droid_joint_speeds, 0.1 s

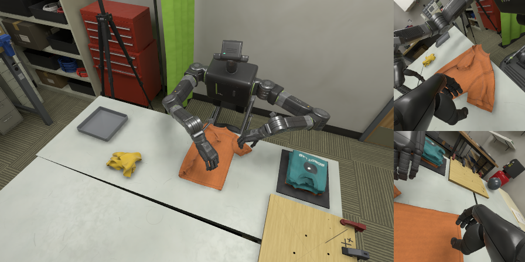R joints 102 4 -62 60 81 -75 -16, 646 83 102, -1 0 -100, 39 92 0, 31, tips 15 24 125, 21 70 125, 4 70 125, -12 70 122, -28 72 109. L joints 101 70 -69 115 117 -75 -38, 448 226 93, 0 0 -100, -13 99 0, 35, tips 15 -22 124, 21 -72 125, 4 -72 125, -13 -72 121, -28 -74 109. Torso joints 103. Base. Camera 1280 261 1026, -63 -25 -73, -39 92 2

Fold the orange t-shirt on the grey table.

[0.13, -0.44, -0.14, -0.80, 0.12, 0.22, -0.33, 0.68, 0.000, 0.000, 0.000, 0.000, 0.000, 0.000, 0.000, 0.000, 0.000, 0.000, 0.000, 0.000, 0.000, 0.000, 0.000, -0.11, 0.13, 0.01, 0.26, 0.01, 0.09, -0.06, 0.63, 0.000, 0.000, 0.000, 0.000, 0.000, 0.000, 0.000, 0.000, 0.000, 0.000, 0.000, 0.000, 0.000, 0.000, 0.000, 0.001, 0.000, 0.000, 0.00]
